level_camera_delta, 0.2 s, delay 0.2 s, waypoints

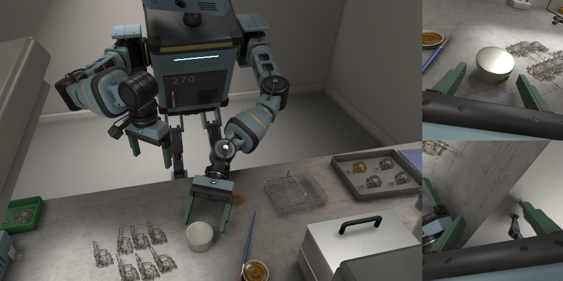R -173 521 609, 1 100 0, -87 0 48, 100. L -29 622 461, -25 38 -89, -96 0 27, 88. Camera 652, -1 61 79, 100 2 0

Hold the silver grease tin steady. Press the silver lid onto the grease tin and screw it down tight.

R500500500500500500500 L513461548500500500512
